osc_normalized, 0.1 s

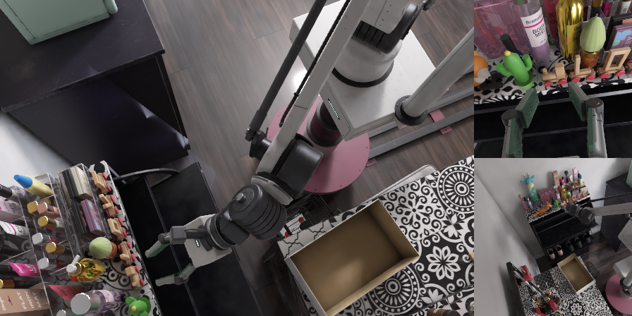R 725 335 1255, 82 0 -57, 0 -100 0, 45. Camera 606 435 2118, -12 -27 -96, -92 40 0

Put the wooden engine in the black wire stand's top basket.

[0.052, -0.006, -0.012, 0.000, 0.000, 0.000, 0.28]
